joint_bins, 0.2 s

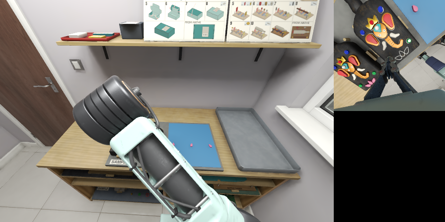R joints -65 45 -40 98 36 51 39, 447 307 115, 0 1 -100, -49 -87 0, 0. Torso joints 387. Base. Camera 6 140 734, 77 4 -64, 5 -100 0

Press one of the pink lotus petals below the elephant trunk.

136 123 123 133 128 131 104 50 128 128 128 128
